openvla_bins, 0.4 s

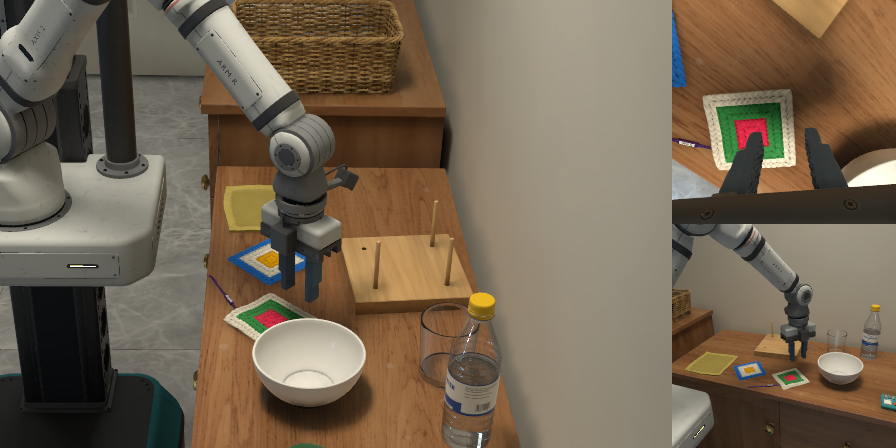R -51 88 1591, -3 86 52, 75 36 -55, 35. Camera 1773, 4 -86 -52

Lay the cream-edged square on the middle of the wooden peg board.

127 134 130 127 128 128 82
